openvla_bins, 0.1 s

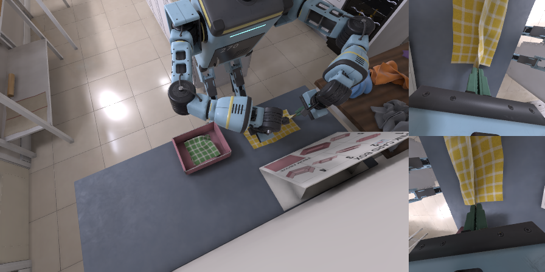R 217 -20 822, -1 16 99, 41 90 -14, 2. L 431 -107 852, -11 21 97, -38 -91 15, 2. Base. Camera 819, -6 -45 -89

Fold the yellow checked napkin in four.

129 133 132 132 126 129 0 129 133 132 132 126 129 4 128 128 128
